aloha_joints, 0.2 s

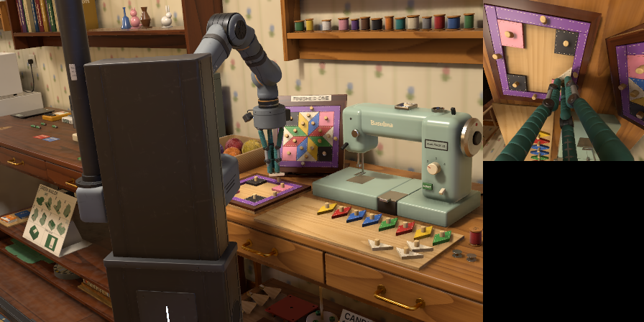R joints -26 47 49 90 -13 49 40, 595 -76 832, 0 0 -100, 95 30 0, 10. Torso joints 736. Base. Camera -1140 -462 1376, 93 26 -28, 25 -97 -8
[-0.462, 0.817, 0.847, 1.565, -0.226, 0.849, 0.693, 0.08, 0.736, 0.000, 0.000, 0.000]

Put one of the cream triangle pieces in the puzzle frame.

[-0.462, 0.787, 0.880, 1.522, -0.217, 0.854, 0.713, 0.01, 0.736, 0.000, 0.000, 0.000]
